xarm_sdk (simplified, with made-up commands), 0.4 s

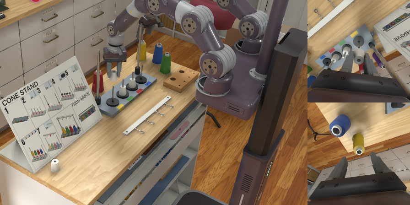R 649 -296 133, 26 -5 -97, 18 98 0, 70. L 534 144 152, 1 1 -100, 71 71 1, 31. Base. Camera -371 1495 1188, 37 -72 -59, -85 -51 9
right.set_servo_cartesian([649.2, -295.8, 133.2, -179.8, 15.2, 169.6])
right.set_gripper_position(636)
left.set_servo_cartesian([533.9, 143.7, 152.2, 179.3, 0.1, 134.9])
left.set_gripper_position(284)
base.move(0.0, 0.0, 0.0)

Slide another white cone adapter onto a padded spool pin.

right.set_servo_cartesian([649.2, -295.8, 133.1, -179.8, 15.2, 169.6])
left.set_servo_cartesian([529.0, 147.3, 132.3, 179.3, 0.0, 134.9])
left.set_gripper_position(248)
base.move(-0.1, 0.2, 0.0)
